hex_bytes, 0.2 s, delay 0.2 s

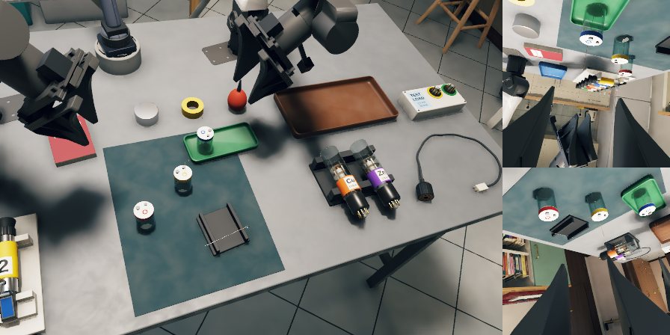R -179 470 375, 69 73 -1, 10 -8 99, 39. L 66 499 531, -70 62 -37, 45 -2 -89, 59. Camera 649, 12 81 57, 99 -15 0

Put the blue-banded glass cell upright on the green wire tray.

done
